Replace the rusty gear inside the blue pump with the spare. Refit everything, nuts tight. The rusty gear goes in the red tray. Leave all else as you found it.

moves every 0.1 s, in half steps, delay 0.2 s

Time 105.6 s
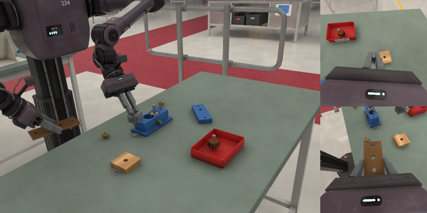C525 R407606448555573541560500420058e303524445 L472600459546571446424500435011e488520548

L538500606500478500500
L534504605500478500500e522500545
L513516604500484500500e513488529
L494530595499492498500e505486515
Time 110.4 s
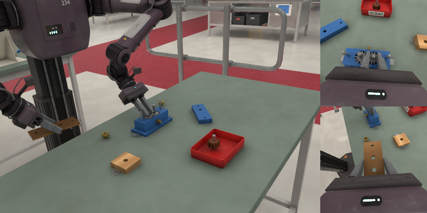C525 R407607448555573541560500420058e303524445 L478624496556571456438500422025e494529561

R510496513 L498486505
R530494528500498500500 L495464509
R553494545500494500500 L492444512
R571494556499492498500 L492434512e501476502
R579494566499492498500 L510440517500506500540e509450531
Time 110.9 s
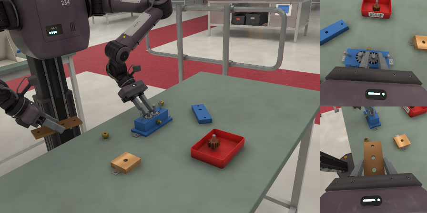C525 R413607452554573542561500421058e309523441 L477617498555571456438500422025e495528563

R580494567500492500500 L535456526500516500540
R574494563500492500500 L554472533501522502540
R569492557499494498500 L563484533501524502540
R560494552499494498500e575498487 L564492531500524500540
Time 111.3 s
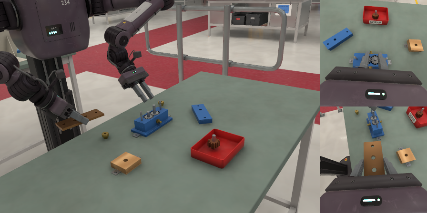C525 R431606465551573545566500425058e326523434 L484607502551572452431501428042e498516581

R562494551500492500500e586496491 L573494531500528500528e478500639
R571494556500492500500e598502494 L583494533498532501500e463532650
R580494561499492498500e601506501 L591496538498534501500e454548634
R581494565499492498500e603508509 L594500544500534500500e457546596
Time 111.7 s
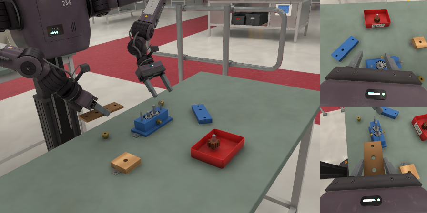C525 R444606476549573548570500428058e344523432 L498606508541572444419501441080e494516613

R579494566502492499500e601508516 L591512543502536499500e470534555
R578494562502492499500 L584526542502538499500
R577494560499492498500 L571542536503536501500
R577494560499492498500 L556554528501532502500
